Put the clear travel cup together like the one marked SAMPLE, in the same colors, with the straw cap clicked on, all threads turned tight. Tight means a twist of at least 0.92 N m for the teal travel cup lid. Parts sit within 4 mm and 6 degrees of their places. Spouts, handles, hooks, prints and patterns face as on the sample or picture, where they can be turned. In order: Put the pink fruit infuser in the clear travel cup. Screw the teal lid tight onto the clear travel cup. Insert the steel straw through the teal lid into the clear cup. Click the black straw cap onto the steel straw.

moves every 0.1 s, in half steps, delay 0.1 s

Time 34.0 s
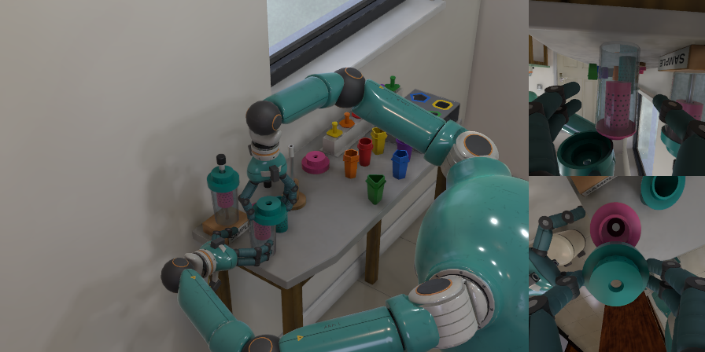C535 R488744568500600500589500545069t500455645i512541647m488541647e535700624 L475767568560527575422500562086t500552646i512449647m488449647e486749465

R488504523
R479510545 L503500503
R477522550 L515500517
R482530541 L526500532
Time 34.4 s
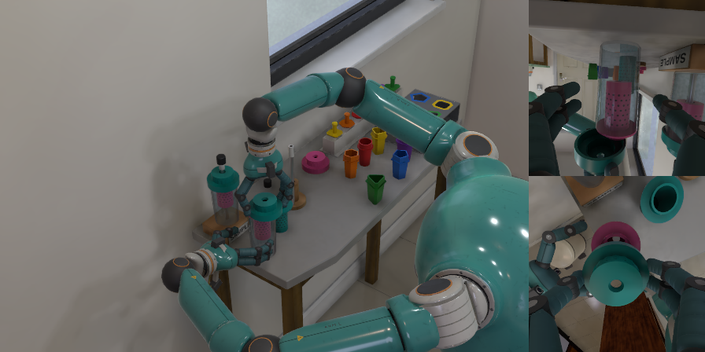C535 R485746574500600499589500545069t500455645i512541647m488541647e536702626 L476767568560527575422500562086t500552646i512449647m488449647e486749465

R489530525 L527500536
R496524511e504506509 L527502534
R498514501 L521506528
L518506520
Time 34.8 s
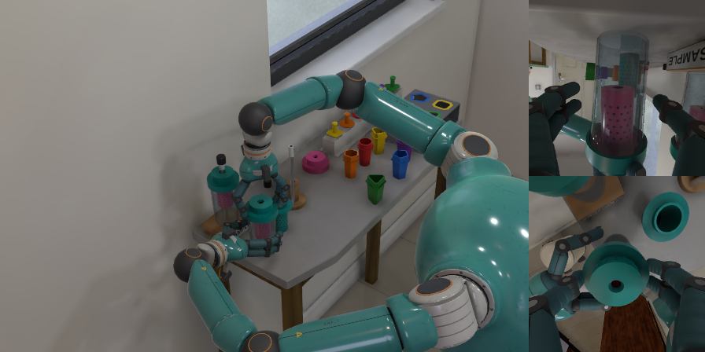C535 R483751579500600499589500545069t500455645i512541646m488541647e537705629 L481767576560527575422500562086t500552646i512449647m488449647e486750468

L509504511
hold
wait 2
Lt500489500i500508500m500508500
Lt500486500i500511500m500511500
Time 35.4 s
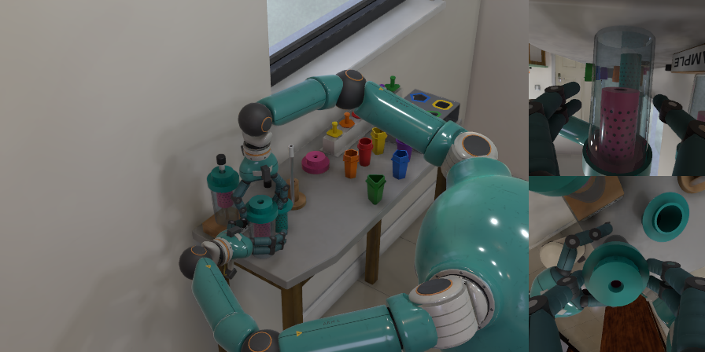C535 R483751579500600500589500545069t500455645i512541646m488541647e537705629 L483768578560527575422500562086t500552646i512449647m488449647e486751470

Li500511500m500511500
Li500511500m500511500
Lt500509500i500505500m500505500
Li500505500m500505500
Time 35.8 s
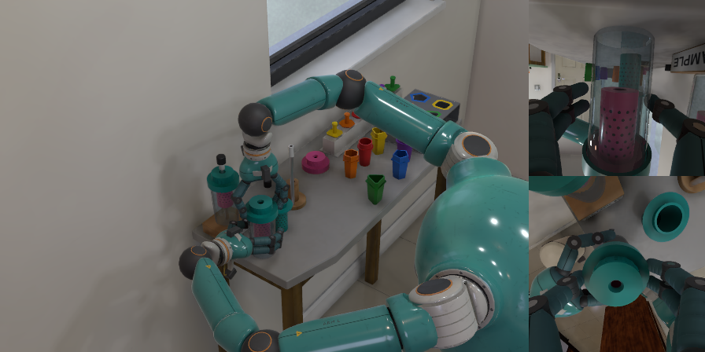C535 R483751579500600500589500545069t500455645i512541646m488541647e537705629 L483768578560527575422500562064t500541646i512460647m488460647e486751470

R500502500 Lt500492499i500505499m500505499
Lt500473495i500514497m500514497
Lt500498500i500501500m500501500
Lt500498500i500504500m500503500
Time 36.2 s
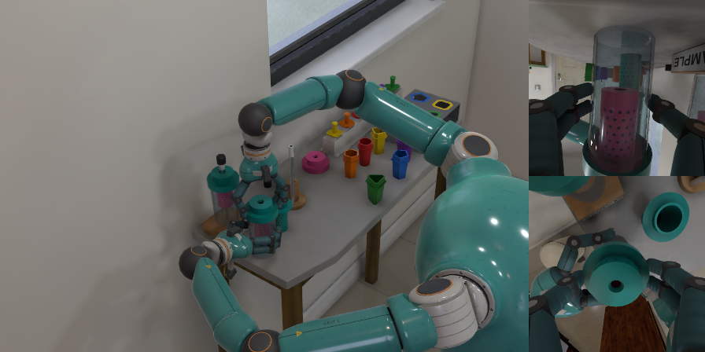C535 R483751579500600500589500545069t500455645i512540646m488541647e537705629 L483768578560527575422500562055t500539645i512466646m488467646e486751470

Lt500490499i500511499m500510499
Lt500479496i500516497m500515497
R500502500501524502500 Lt500478496i500517497m500516497
R500502500500566500500 Lt500480496i500516497m500514497
R500502500500598500500e504490500 Lt500485498i500513498m500512498
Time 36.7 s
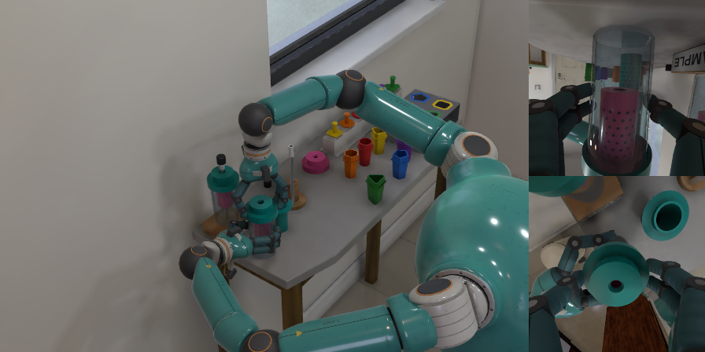C535 R483751578500600500592500539069t500455645i512540646m488541647e537705629 L483768578560527575422500563054t500539645i512467646m488468646e486751470

R498502501500608500500 Lt500489498i500510498m500509498
R501502502500610500500e506484499 Lt500491499i500508499m500507499
R499502503500610500500 Lt500492499i500507499m500506499
R498502501500608500500 Lt500493499m500505499
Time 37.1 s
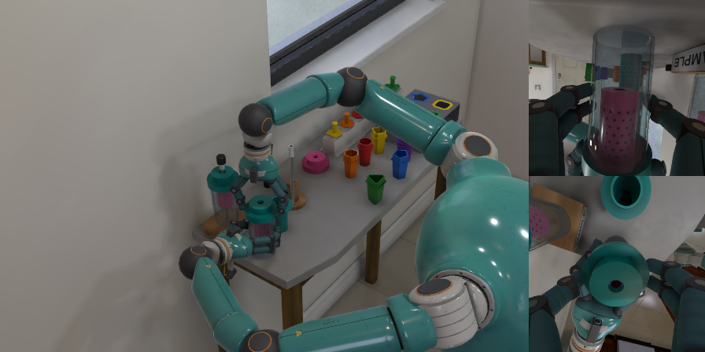C535 R483752578500600500594500465069t500455645i512541646m488541647e538702629 L483768578560527575422500563055t500540645i512467646m488468646e486751470

R498502501500608500500e505484497 Lt500492499
R501502502503608501500 Lt500491499i500508499m500506499
R501502502502608499500e508482498 Lt500489499i500509499m500507499
R501502502502610499500
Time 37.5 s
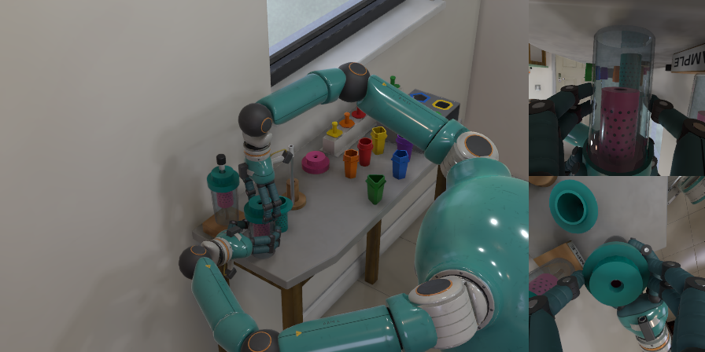C535 R483752578500600500540500408069t500455645i512541646m488541647e539699628 L483768578560527575422500563056t500541645i512467646m488468646e486751470

R499502503502610499500e506482495
R501502502502608499500
R501502502502608499500 Lt500490499i500508499m500506499
R503502501502608499500e505480491
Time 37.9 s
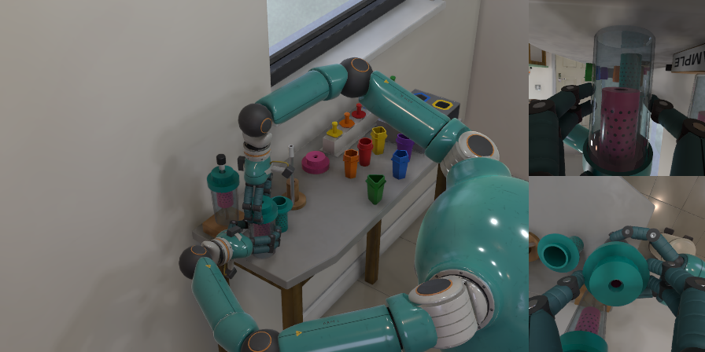C535 R483752578500600500461500408069t500455645i512541646m488541647e540696627 L483768578560527575422500563055t500541645i512468647m488469646e486751470

R503502501502608499500
R503502501502608499500
R503502501501608497500e507480490 Lt500491499i500508499
R503502501501608497500
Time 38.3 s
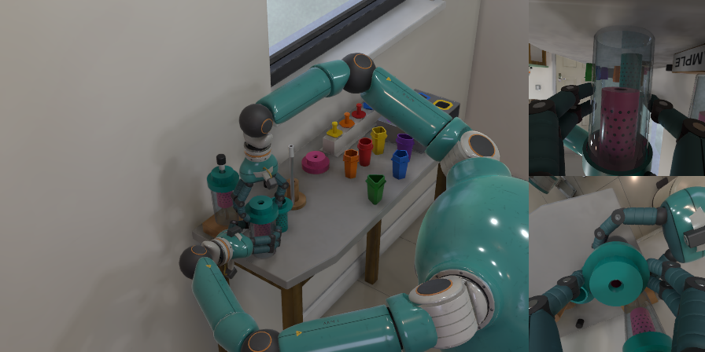C535 R483752578499600500406499465069t500455645i512541646m488541647e541692626 L483768578560527575422500563056t500540645i512467647m488468647e486751470

R502502499501608497500 Lm500506499
R502502499499610498500e506480489 Li500507498
R502502499499610498500
R502502499499608498500e507478486 Lt500492499m500505499
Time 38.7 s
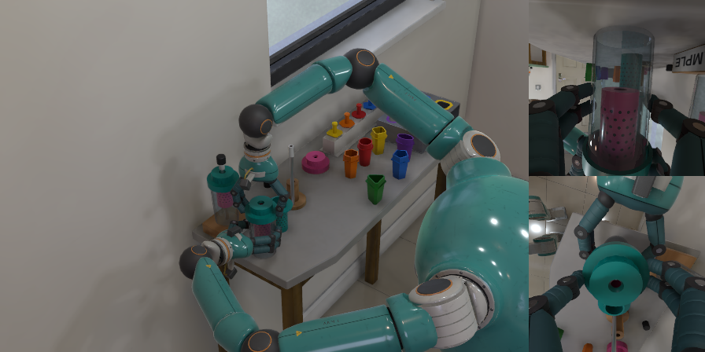C535 R482752579499600500410499544069t500455645i512541646m488541647e542688624 L483768578560527575422500563056t500540645i512467647m488468647e486751470

R502502499499608498500e503490492
R502502499499608498500 Lt500490499i500509499m500507499
R502502499499608498500e498504501
R502502499499608498500 Lt500490499i500510499m500508499
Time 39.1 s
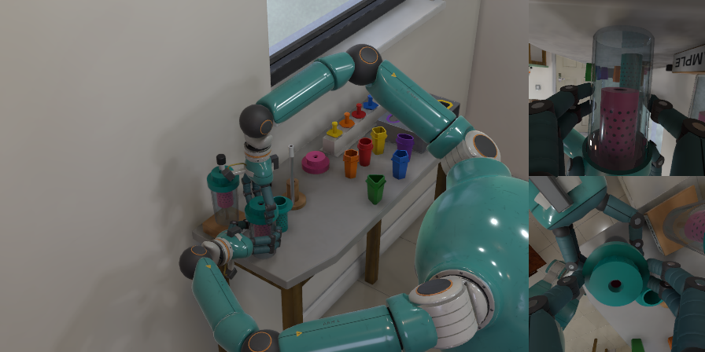C535 R483752579499600501469499595069t500455645i512541646m488541647e543685622 L483768578560527575422500563056t500540645i512467646m488468647e486751470

R502502499497608499500
R501502497497584499500 Lt500492499i500509499m500508499
R499502498497542499500 Li500508499m500507499
Lt500493500
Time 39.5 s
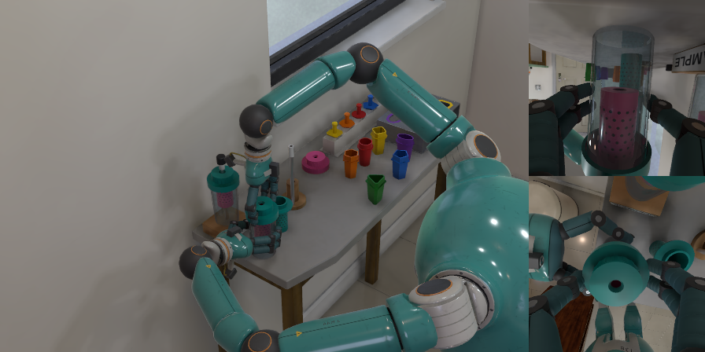C535 R483752579500600500545500590069t500455645i512541646m488541647e544683621 L483768578560527575422500563055t500539645i512466647m488468647e486751470

Lt500494500i500507499m500506499
hold
Lt500497499i500504499m500503499
Lt500500499i500501500m500501500
Lt500501500i500499500m500499500
Lt500503500i500497500m500497500
Lt500504500i500496500m500496500
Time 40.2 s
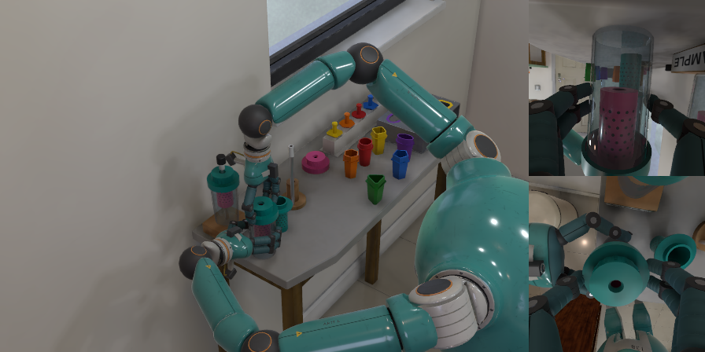C535 R483752579500600500546500589069t500455645i512541646m488541647e544683621 L483768578560527575422500562058t500541645i512465647m488466647e486751470

Lt500508500i500490500m500488500
Lt500512500i500485500m500484500
Lt500508500i500488500
Lt500504500
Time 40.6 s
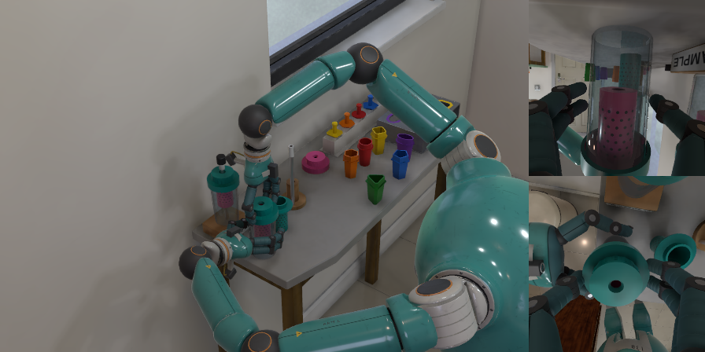C535 R483752579500600500546500589069t500455645i512541646m488541647e544683621 L483768578560527575422500562079t500550646i512454647m488454647e486751470

hold
Lm500499500
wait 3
R500496500
R500486500
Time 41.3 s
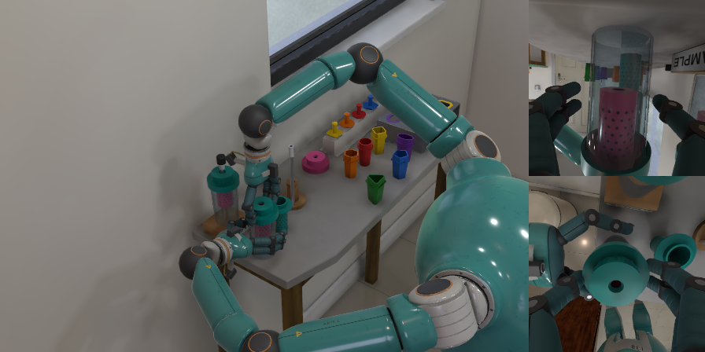C535 R483752579500600500546500589069t500455645i512541646m488541647e544683621 L483768578560527575422500562086t500552646i512450647m488449647e486751470

R500474500 L504498505502500499500
R500464500 L512492512506500495500
R500464500 L517488518512500492500
R500468500 L518486520513500490500
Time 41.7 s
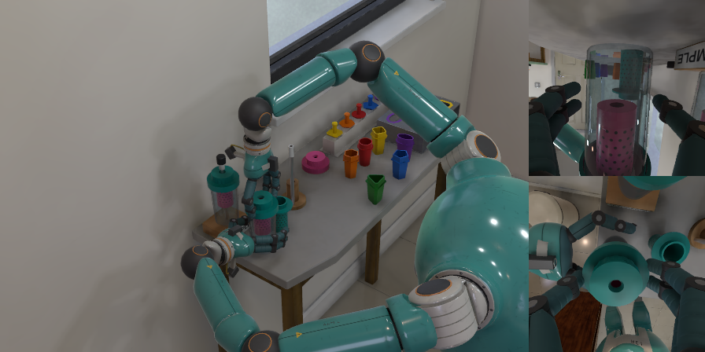C535 R483747579500600499546500589069t500455645i512541647m488541647e545682621 L485767579561524576422500562086t500552646i512450647m488449647e486752470

R500478500500476500500e503494497 L518486520511500491500
R500490500500432500500e494512507 L518486520511500491500
R500498500500402500500e486530517 L518486520511500491500
R499500503501394502500 L518488520511500491500
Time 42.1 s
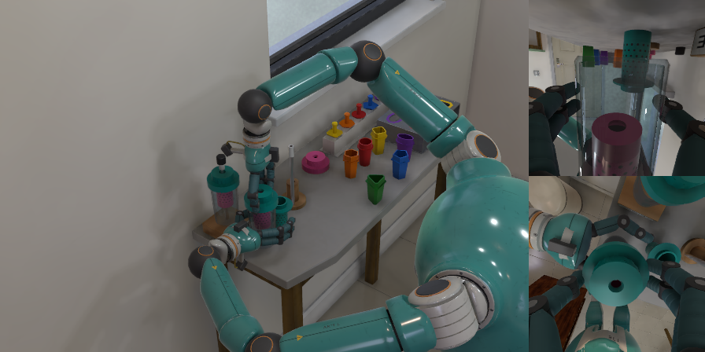C535 R483743578500600500515500599069t500455645i512541647m488541647e545682621 L489764584562512577422500563086t500552646i512450647m488449647e487756473

R500498500501394502500 L516490517513500490500
R502498499500392500500 L513492514513500490500
R500498500500392500500e493518508 L507494510508498494500
R499500503500392500500
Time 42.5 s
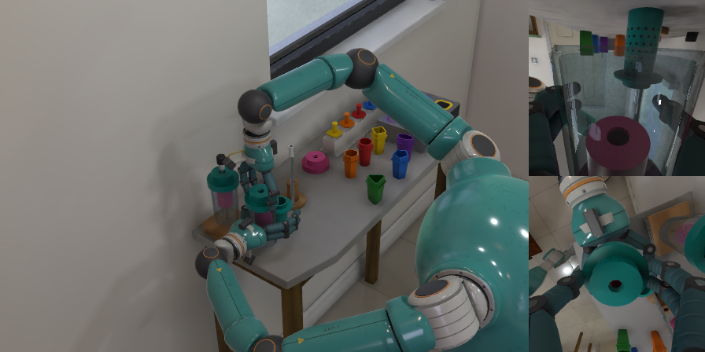C535 R483743579500600500431500573069t500455645i512540647m488541647e542689625 L492761588562501578422500562086t500552646i512450647m488449647e489762476

R500498500500392500500 L502500499502500499500
R500500500500392500500e494516505
R500498500500394500500e499506503 L500500500
R502498499498392501500e499504503
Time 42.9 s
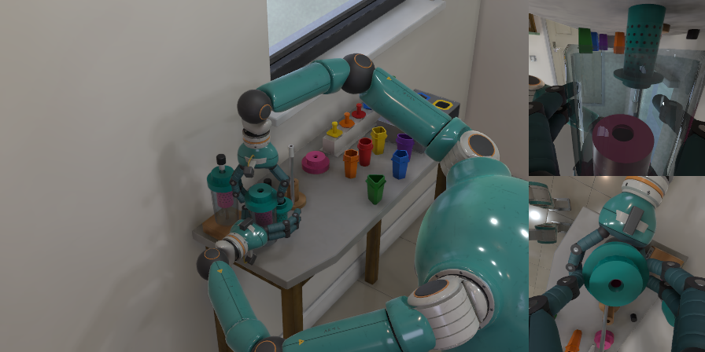C535 R483743579500600500401500511069t500455645i512540647m488541647e540692626 L492761588562500578422500562086t500552646i512450647m488449647e489762475

R499498498498392501500
R500500500500392500500e495514503
R500500500500392500500
R500498500501392502500
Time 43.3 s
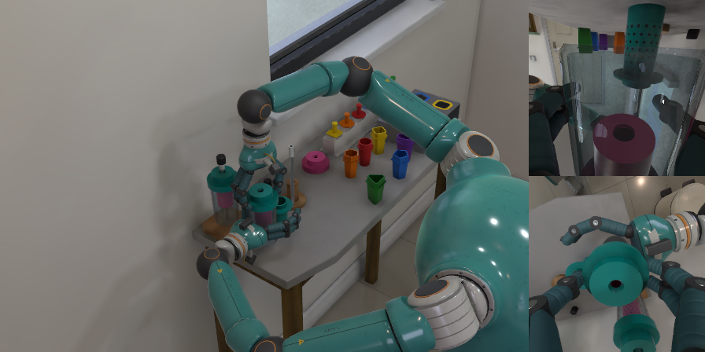C535 R483743579501600500431500428069t500455645i512540647m488541647e539696626 L492761588562500578422500562086t500552646i512450647m488449647e489762476

R500498500501392502500e495514504
R500498500498392501500
R500498500500392500500e496510502
R500500500500392500500
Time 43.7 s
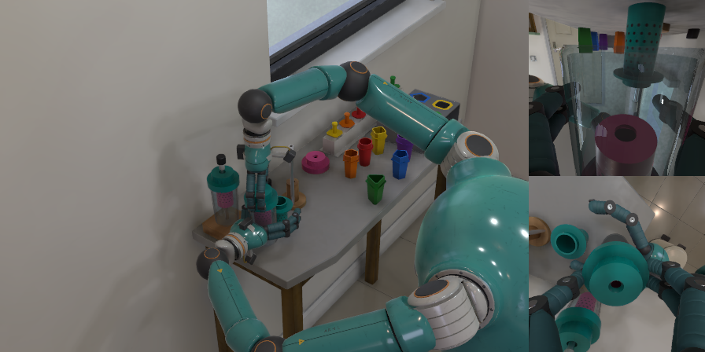C535 R483743579500600500494500400069t500455645i512540647m488541647e538698627 L492761588562500578422500562086t500552646i512450647m488449647e489762476

R499498498500392500500
R500498500500392500500e496512502
R500498500498416501500
R500498500499458503500
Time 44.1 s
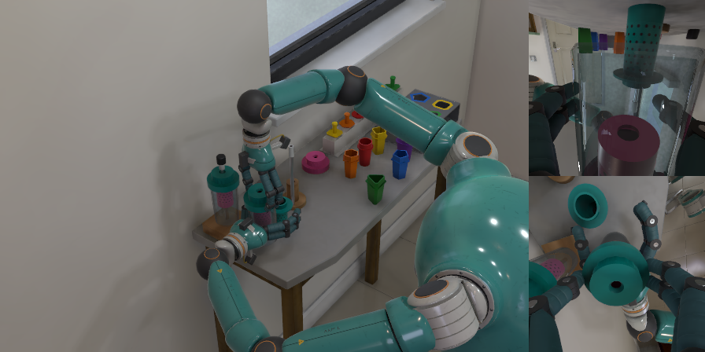C535 R483743579500600500566500425069t500455645i512541646m488541647e537701627 L492761588562500578422500562086t500552646i512450647m488449647e489762476

hold
hold
L498500496
L497500495
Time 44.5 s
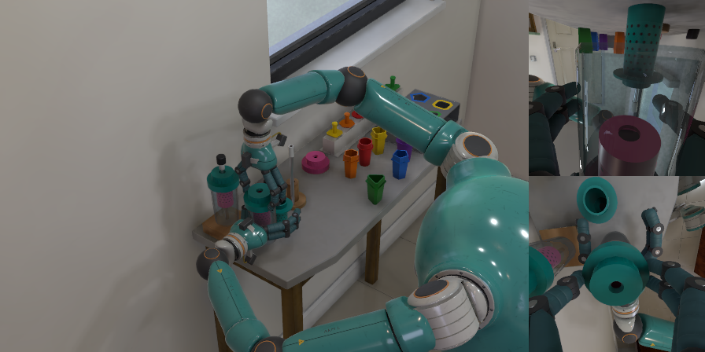C535 R483743579500600500574500433069t500455645i512541646m488541647e537702628 L492761588562500578422500562086t500552646i512450647m488449647e489762476

L497500495
R500500500500500500500 L499500498
hold
hold
